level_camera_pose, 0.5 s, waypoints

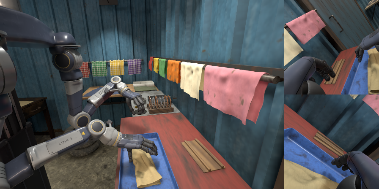R -19 431 500, 36 93 4, 93 -36 10, 96, tips 15 -12 123, 21 104 125, 4 106 125, -13 106 122, -27 101 104. L -43 312 699, 31 91 -29, -66 42 63, 52, tips 15 -13 124, 24 -80 125, 7 -81 125, -10 -40 66, -21 -39 60. Base. Camera 1290, -1 29 96, 100 5 0
R495608375536593504593464510096t500500500i500500500m500500500r500500500l500500500 L489578425531591471434542563052t500500500i500500500m500500500r500500500l500500500 B500500500

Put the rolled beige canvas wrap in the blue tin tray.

R502608376535593504593464510096i500501500r500499500l499503499 L489578425531591471434542562053
